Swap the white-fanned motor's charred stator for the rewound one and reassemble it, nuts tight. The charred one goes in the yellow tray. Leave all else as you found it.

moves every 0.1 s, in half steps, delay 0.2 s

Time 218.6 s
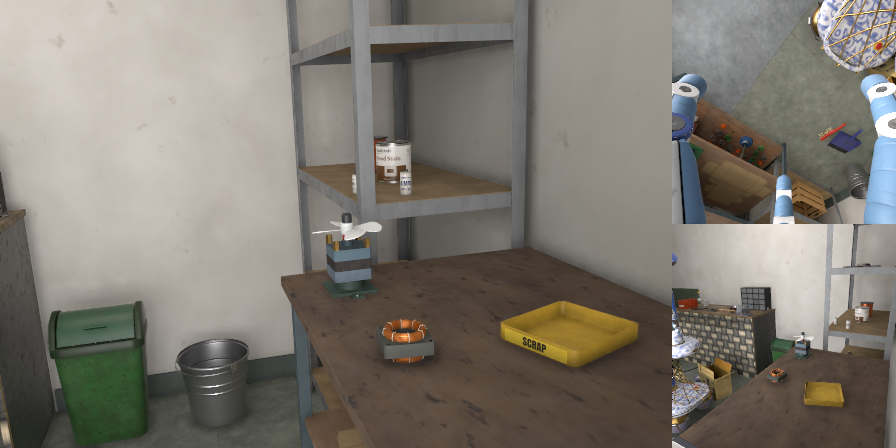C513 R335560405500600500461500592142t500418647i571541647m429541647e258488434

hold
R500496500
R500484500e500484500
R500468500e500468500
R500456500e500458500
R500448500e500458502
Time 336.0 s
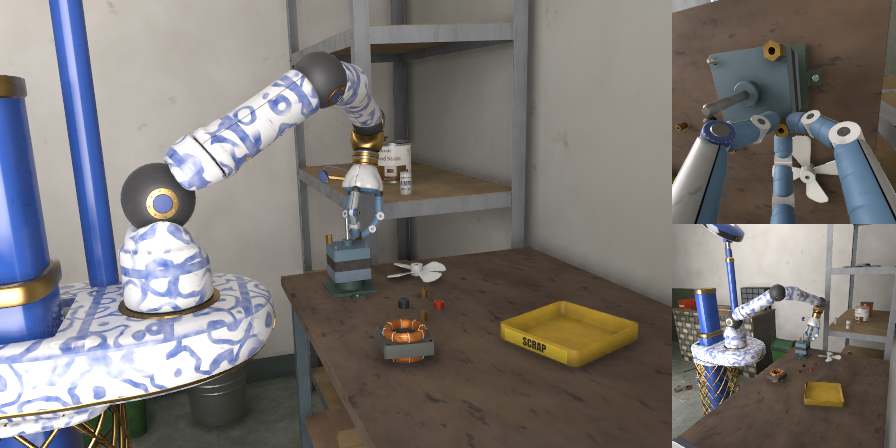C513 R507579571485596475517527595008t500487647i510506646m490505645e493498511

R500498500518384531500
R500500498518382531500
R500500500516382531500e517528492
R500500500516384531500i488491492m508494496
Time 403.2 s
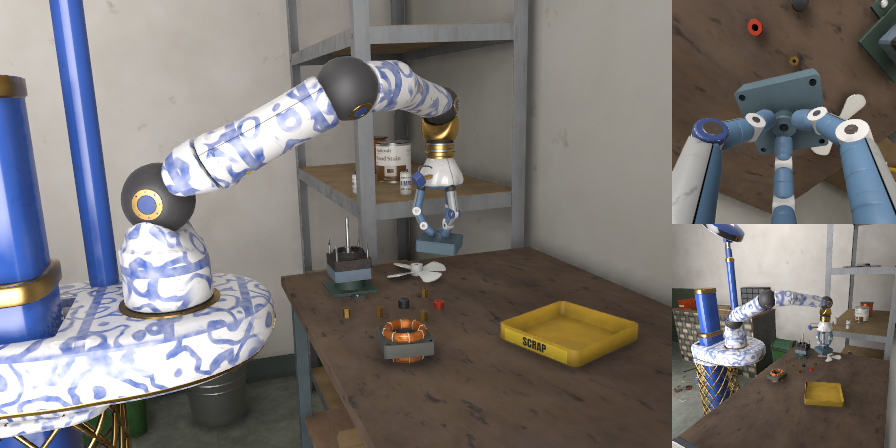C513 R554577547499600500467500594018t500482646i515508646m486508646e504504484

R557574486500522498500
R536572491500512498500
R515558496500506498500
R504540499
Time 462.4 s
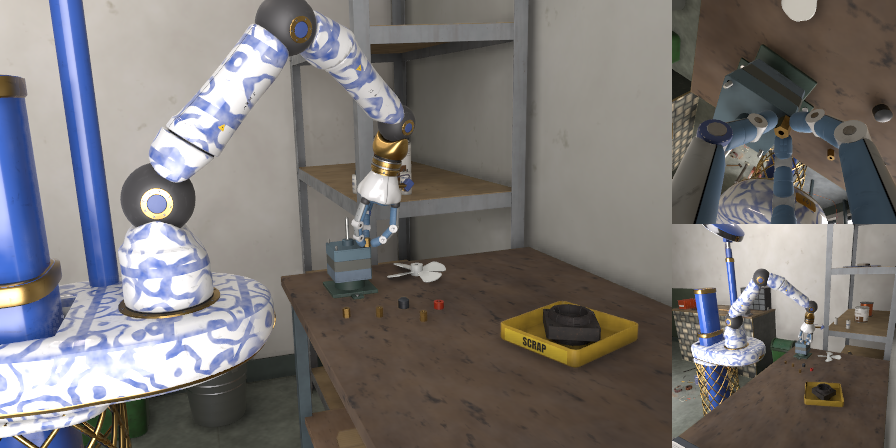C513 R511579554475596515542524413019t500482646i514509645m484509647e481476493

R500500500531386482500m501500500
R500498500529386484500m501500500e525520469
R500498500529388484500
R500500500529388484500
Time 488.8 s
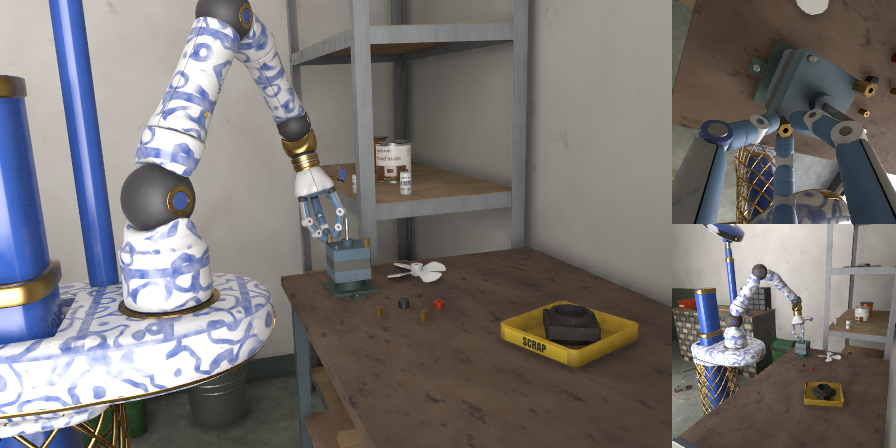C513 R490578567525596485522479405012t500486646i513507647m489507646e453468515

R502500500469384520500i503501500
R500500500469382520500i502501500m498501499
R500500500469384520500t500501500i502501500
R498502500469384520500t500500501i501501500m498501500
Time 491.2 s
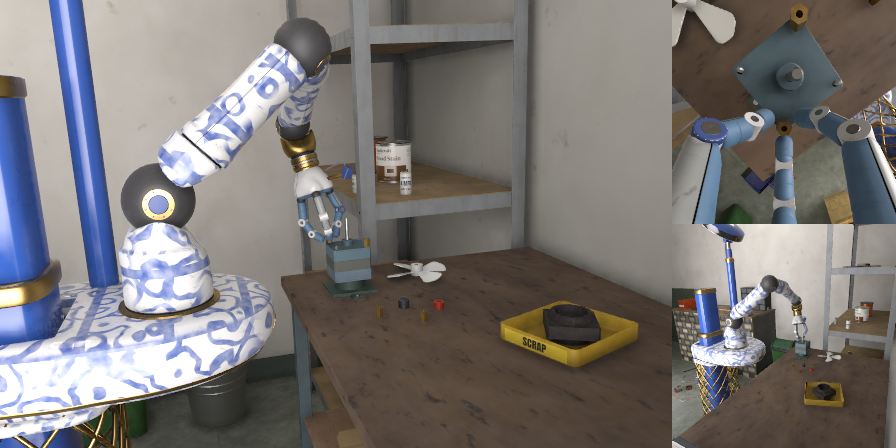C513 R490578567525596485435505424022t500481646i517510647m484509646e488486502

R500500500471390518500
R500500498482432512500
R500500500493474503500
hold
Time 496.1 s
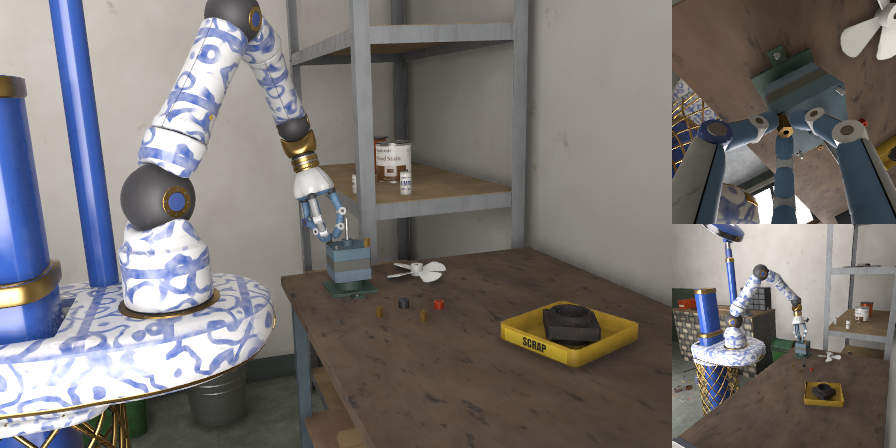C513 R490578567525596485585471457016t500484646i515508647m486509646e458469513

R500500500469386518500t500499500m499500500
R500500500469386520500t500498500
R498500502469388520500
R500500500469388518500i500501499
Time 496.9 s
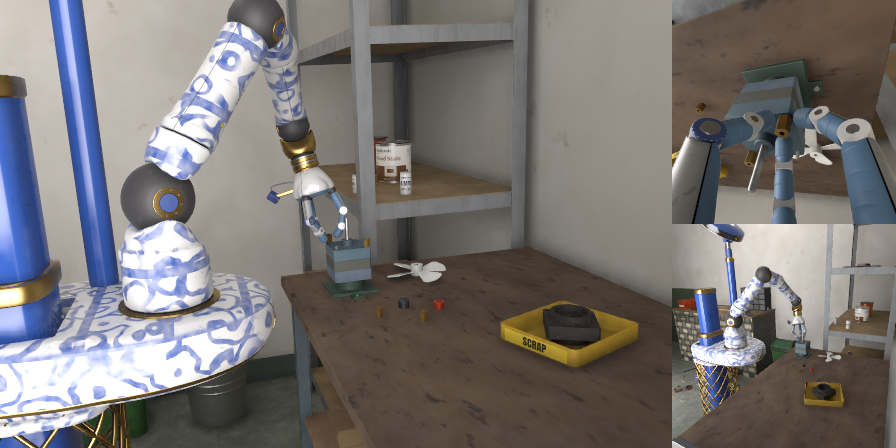C513 R490578567525596485531507595021t500481646i517509646m484509646e469473509

R500500498469386518500e532516488
R500500498469388520500
R500500500469388520500
R500500500469388518500
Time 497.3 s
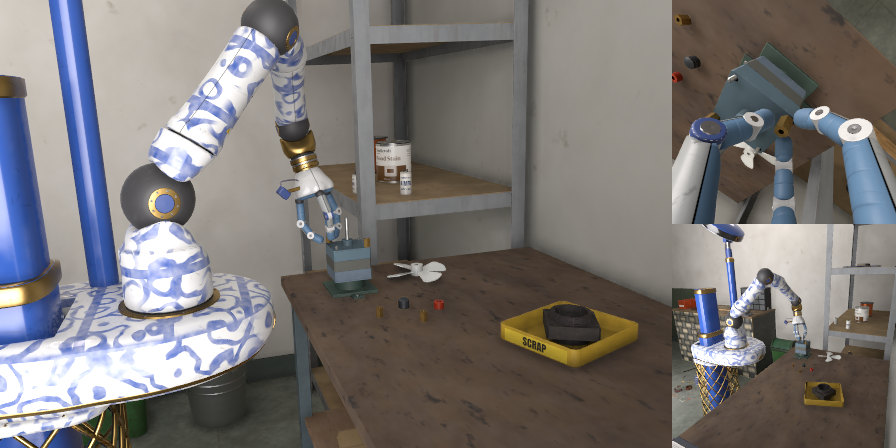C513 R490578567525596485450526583022t500481646i517510646m483509647e475476506

R500500498469386518500e530522488
R500500498469386518500
R500500500469386520500
R500498500469386520500
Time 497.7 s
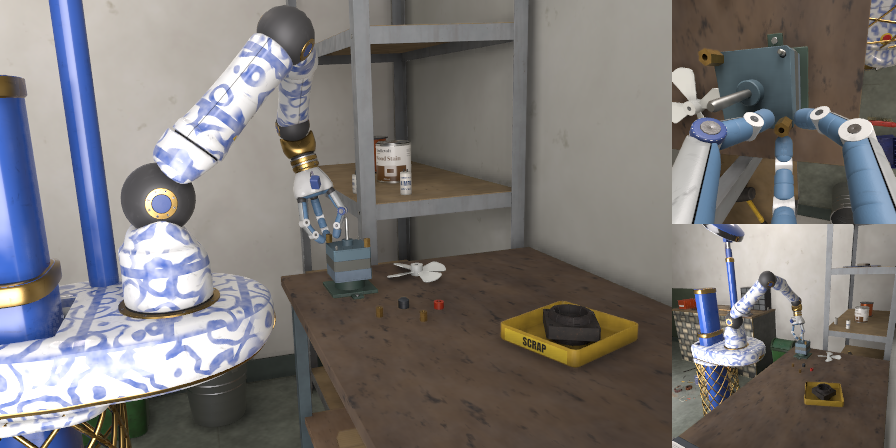C513 R490578567525596485404527512022t500481646i517510646m483509647e481480504

R502500500471388518500e532526490
R500500500471388518500
R500500500471394516500
R500500500482432510500
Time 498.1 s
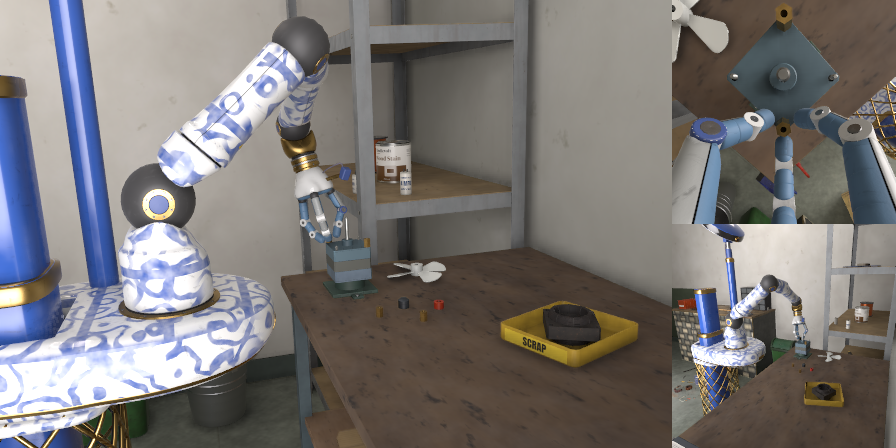C513 R490578567525596485426509433022t500481646i517510646m483509647e487485502

R500500500493474505500
hold
hold
R500500500500502498500t500502501i498499501m503498500
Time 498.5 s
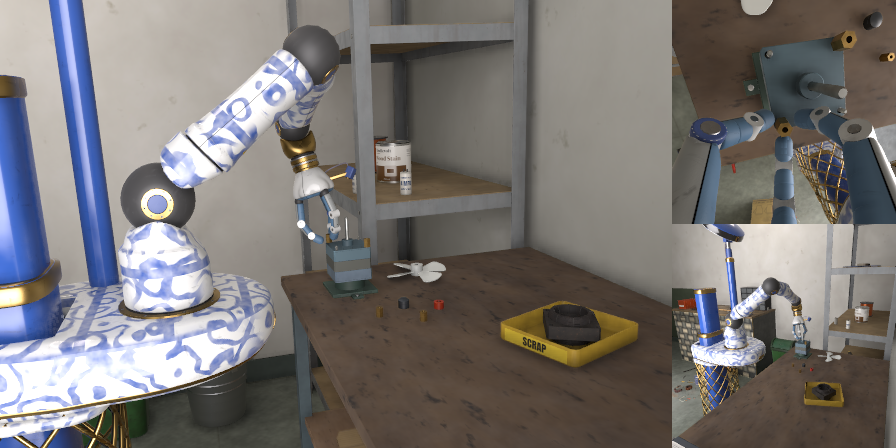C513 R490578567525596485459497409022t500481646i517510646m483509647e489487502

R500500498500504498500t500504501i496498501m505497500
Ri496498500
R500498500502508498500t500506500i495497500m506497500
R500500500513546494500t500506499i495497499m506497499e494494501
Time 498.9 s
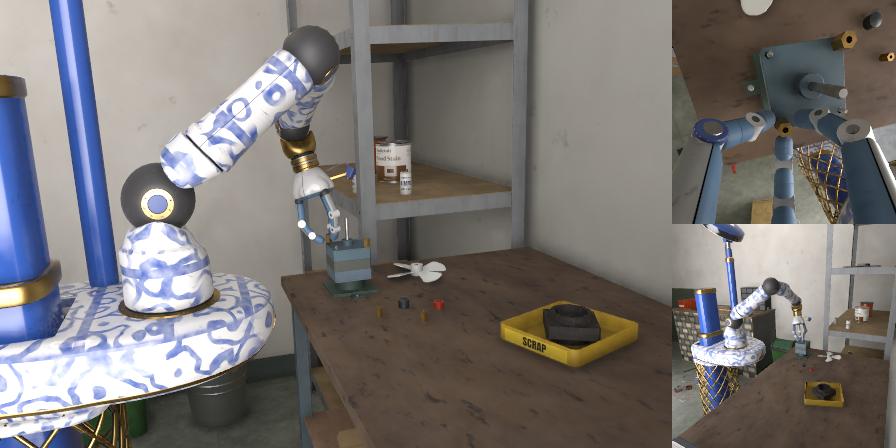C513 R490578567525596485458497409017t500483647i515509647m486508647e489487502

R500500500524590485500t500506500i495497500m501499500
R500500500531612482500t500503498i496498498m504497497
R500500500531616480500t500507496i492496495m509494494e475476506
R500500498531616480500t500511493i487493491m514490491
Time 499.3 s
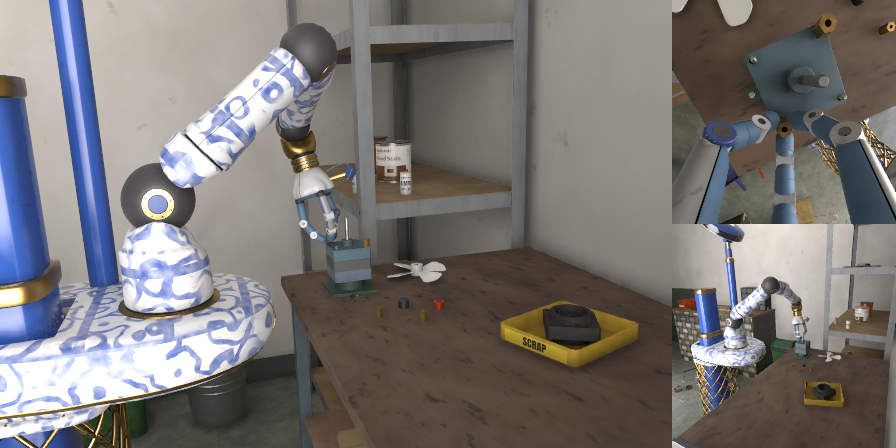C513 R490578567525596485424510436011t500487648i512507648m489507648e485483503

R498498500531618480500t500512494i487493492m515490491
R498498500533618481500
R500498500533616481500e473480508
R500498500531616482500t500512494i488495494m513491492
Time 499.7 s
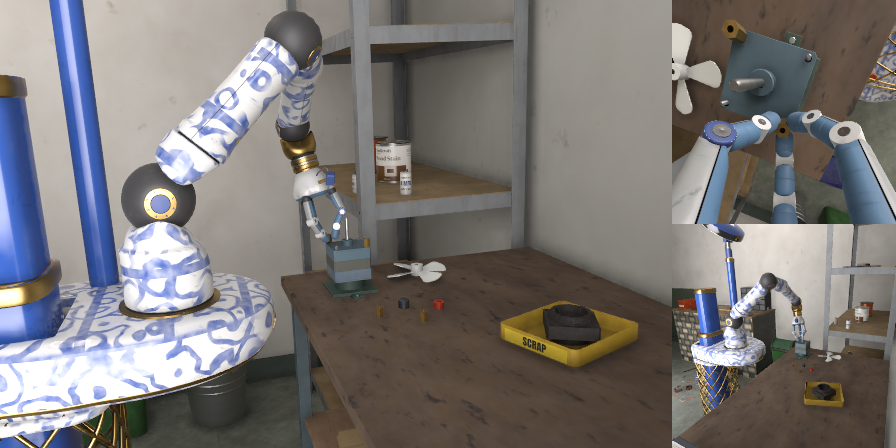C513 R490579567525596485406528519008t500487647i510505646m490506646e479478505

R500498500531616482500
R498498500531616480500
R498498500531616480500
R500498500531616480500e475488508
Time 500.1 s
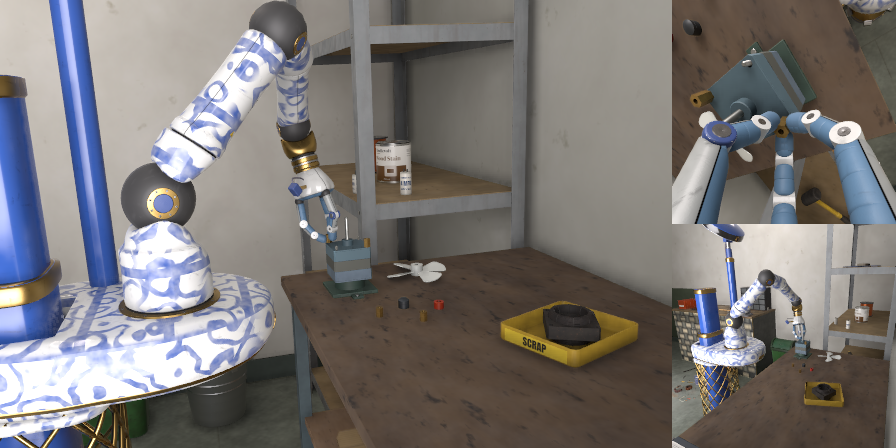C513 R490579567525596485458525587008t500487647i510505645m490506647e473474508

R500498500531616480500i491494495m515490491
R500498500531616480500
R500500500533618481500
R500500500533616481500
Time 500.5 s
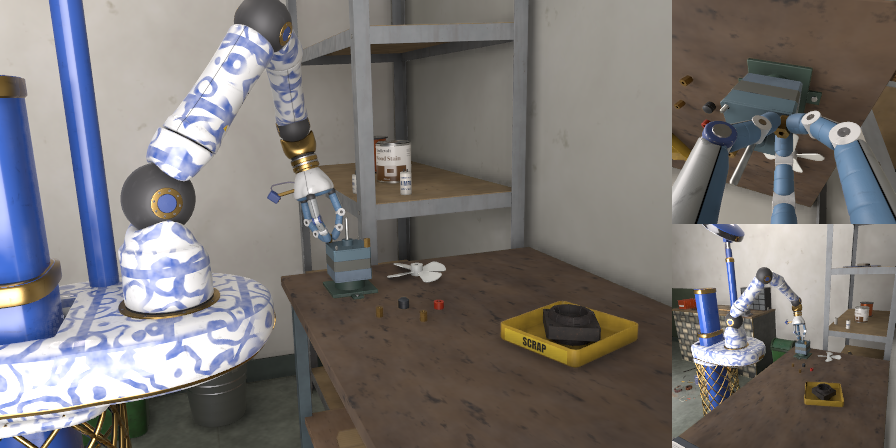C513 R490579567525596485541504591008t500488647i509506645m489507647e467472510

R500498500531616480500m515488489
R500498500531616482500e478494509
R500500500531616480500
R500500500531616480500
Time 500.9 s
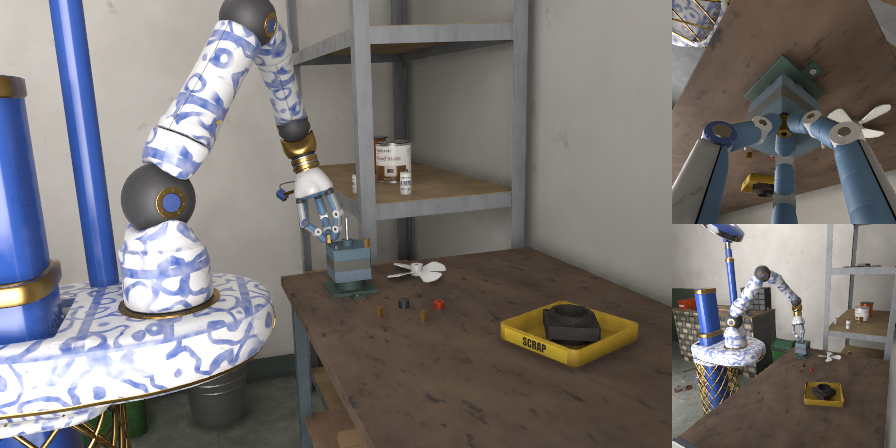C513 R490579567525596485594480527008t500489646i510506646m489507648e461470512

R500500500531616480500i488494493m514488490
R502500500531616480500
R502500500529610482500
R502500500518570488500
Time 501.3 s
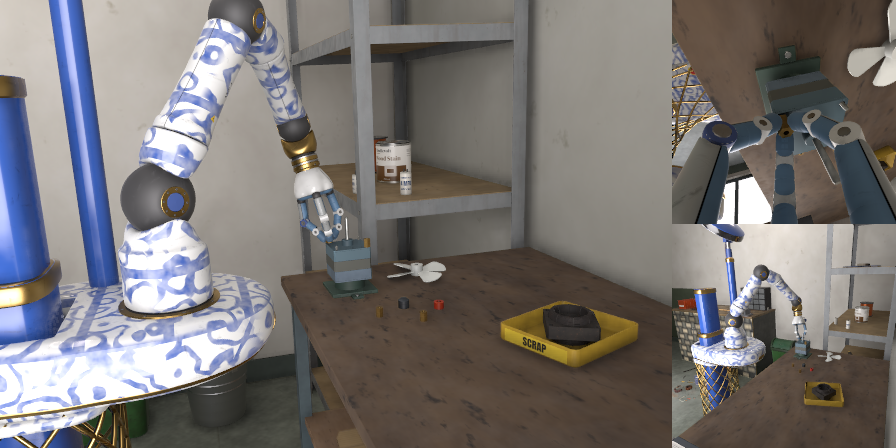C513 R490579567525596485577471443008t500489646i511506647m490507647e456469514

R500500500507526495500
Rt500508496i488495493m511489492
R500500500500500498500t500507497i490496495m510490493
Rt500506497m509491494
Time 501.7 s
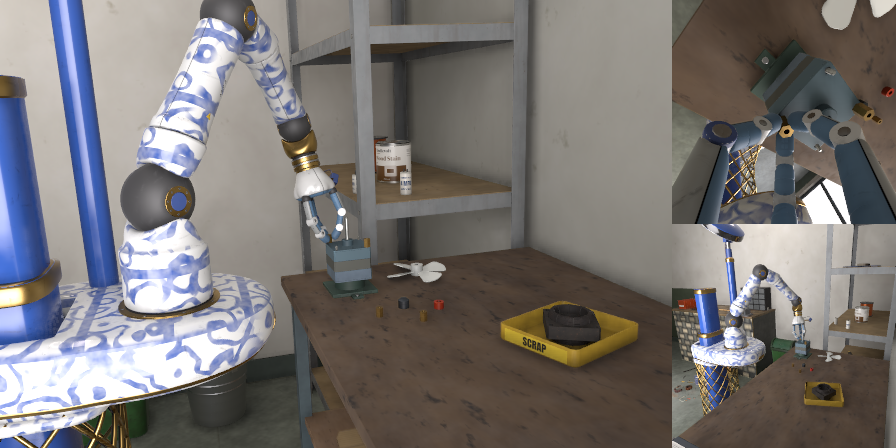C513 R490579567524596485545475414008t500489646i511506647m490507647e454468515

hold
Rt500505498i492497496m507493495
R502500500500498500500t500502500i497499499m503497499
Rt500499500i501500500m499500500
R502500500500498500500t500499500i501501500m499501500
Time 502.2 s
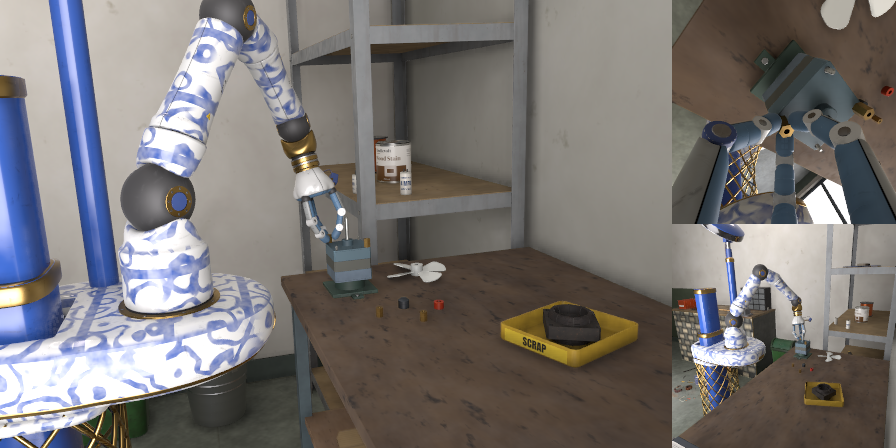C513 R490579567525596485545475414009t500489646i512507647m490507647e454468515

R500500498498490502500t500498499i502501499m499501499
R500500498487454506500t500498499i502501499m499501499e515502494
R500500500476412513500t500495500i504502500m495503500
R500500502471392518500t500495500m495502500
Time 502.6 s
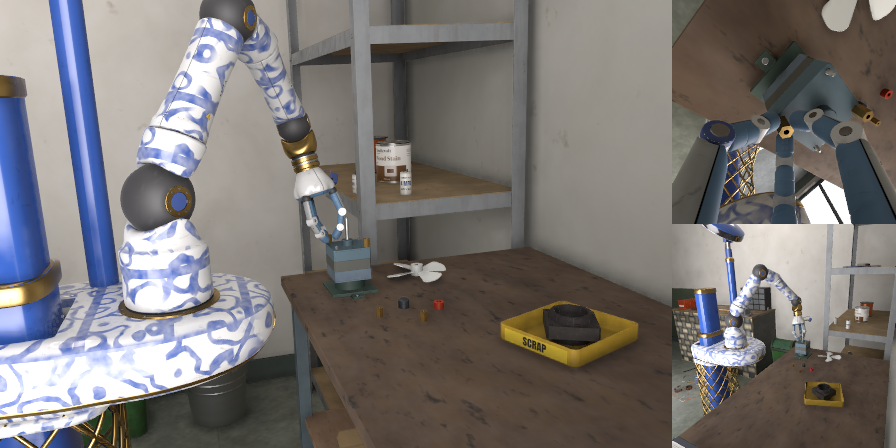C513 R490579567525596485551474418013t500486646i513508647m488508647e455468514

R500500500469388520500t500496501
R500500500469386518500i501501500m499500500
R500500500471386518500
R498500500469386520500e530508488
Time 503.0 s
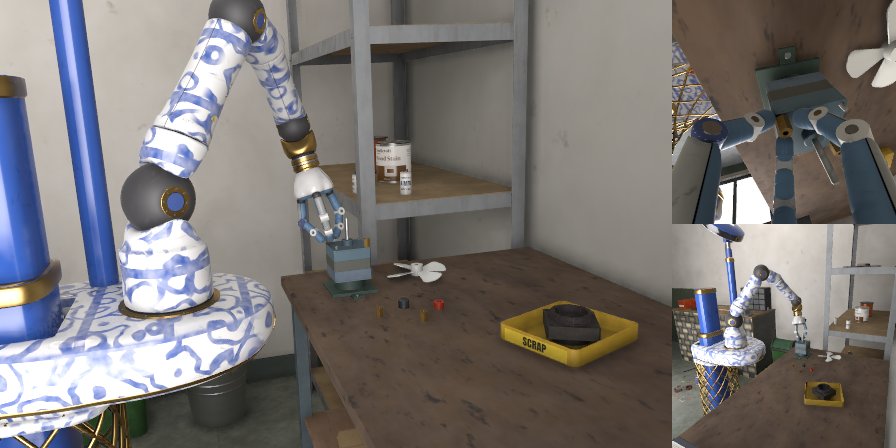C513 R490579567525596485595473484022t500481646i516509647m484510647e460469513

R500500500469388518500
R500500500469388518500
R498500498469386518500
R500500500469388520500e530514488
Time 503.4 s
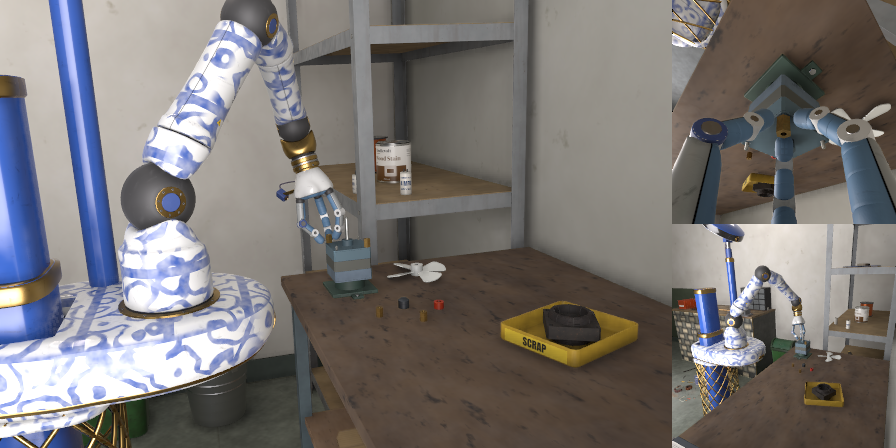C513 R490579567525596485576490564022t500481647i517510647m484510647e465471510

R500500500469388520500
R500500500469388518500
R498500498469386518500e530514488
R500500500469386520500
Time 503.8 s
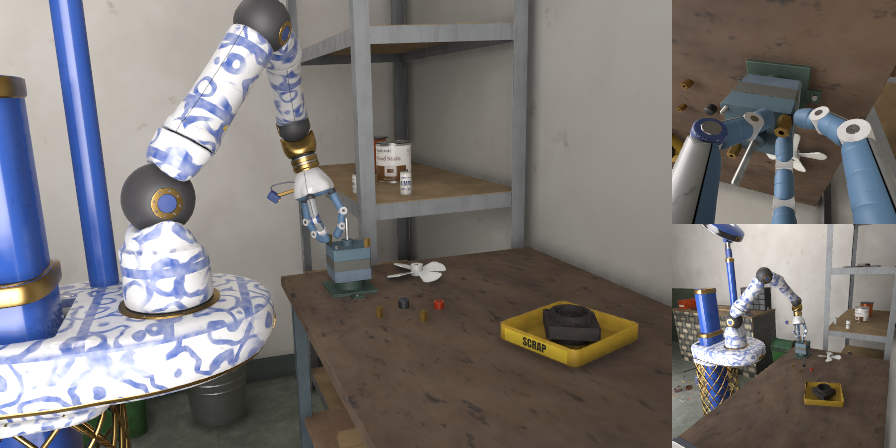C513 R490579567525596485504515599022t500481647i517510647m484510647e471474508

R502500498469388520500
R500500500469388518500
R500500500471386518500e532520488
R500500500469386518500
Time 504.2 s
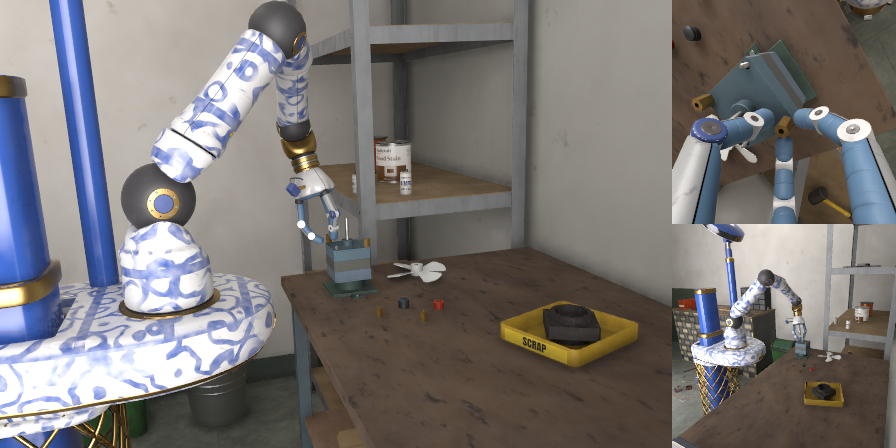C513 R490578567525596485429529564022t500481647i517510647m484510647e477477506

R500500498469388518500
R500500500469388518500e530524490
R500500500469386520500
R502500500469386520500
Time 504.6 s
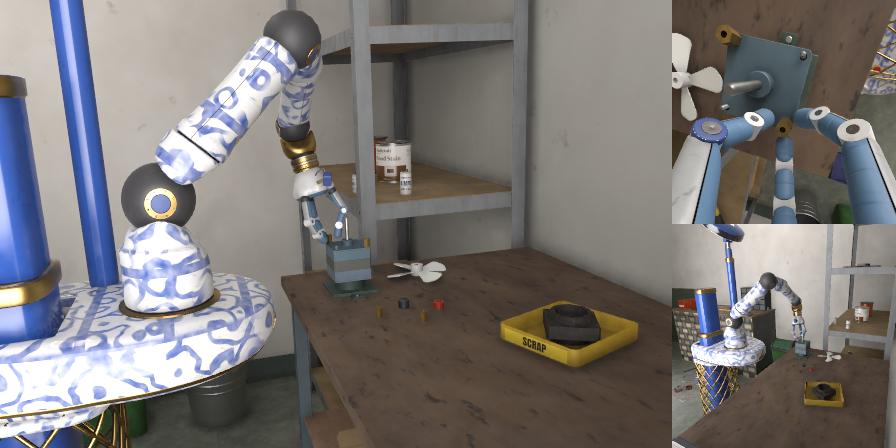C513 R490578567525596485404523483022t500481647i517510647m484510647e483482504

R500500500471394516500
R500500500482434510500e517516494
R500500498493474505500
hold
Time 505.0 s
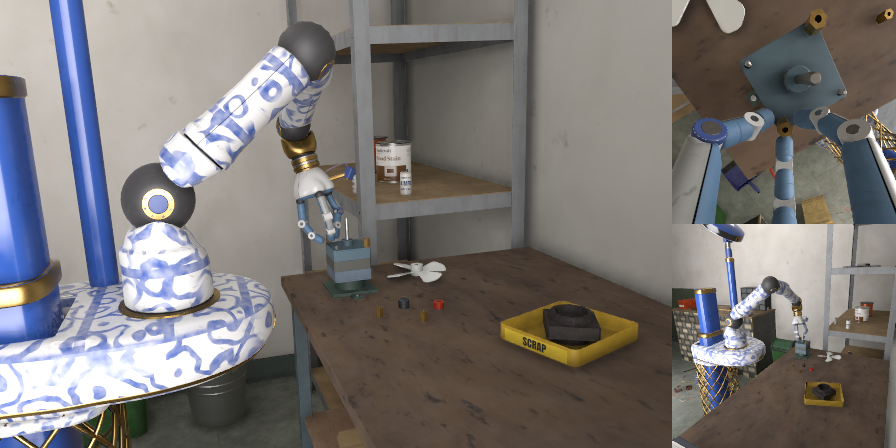C513 R490578567525596485443502418022t500481647i517510647m484510647e488486503

hold
R498500500500502498500t500503500i497498500m503498500
R500500500500504498500t500505500i495497500m505497500
R500498500t500505500
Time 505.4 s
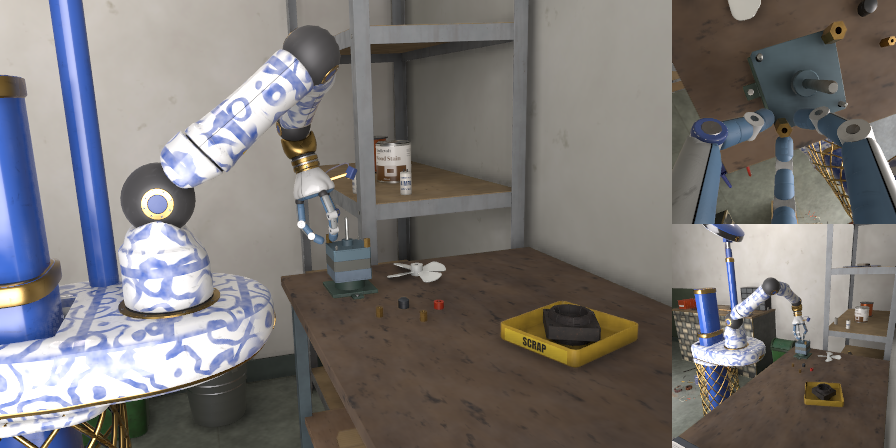C513 R490578567525596485447500415022t500481647i517510647m484510647e489487502

R500498500502508498500t500505500i495497500m505497500
R500500500513548492500t500505500i495497500m505497500
R500500500524590485500t500501500i495497500m501499500
R500500500531612482500t500504498i494497497m505496497e475476504
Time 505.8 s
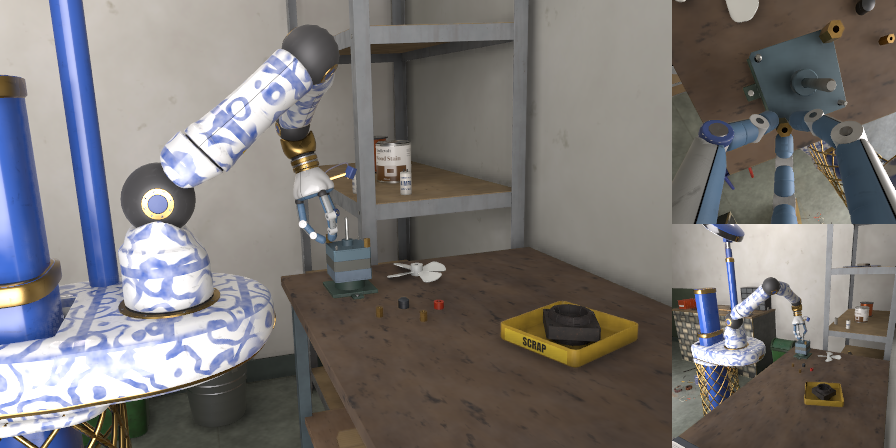C513 R490578567525595485441503419012t500486647i512507647m488507647e487485503

R500500500533616483500t500508495i489494493m510492493
R500500500531616480500t500512493i485492489m514490490
R500500500531616480500i486493491e472478510
R500498500531616480500i487494492
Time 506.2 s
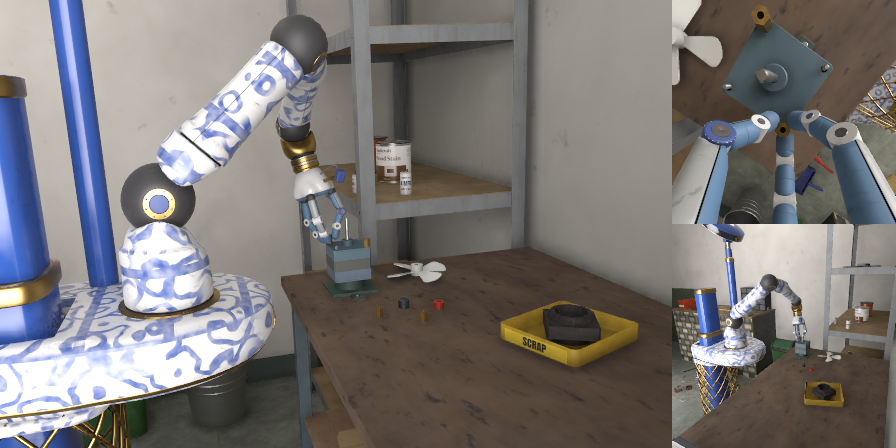C513 R490579567525596485403523489009t500487647i510505647m489507647e481480505

R500498500531616480500m512491492
R500498500531616480500i488494493m512490492
R500498500533616481500e473484508
R500498500533616481500
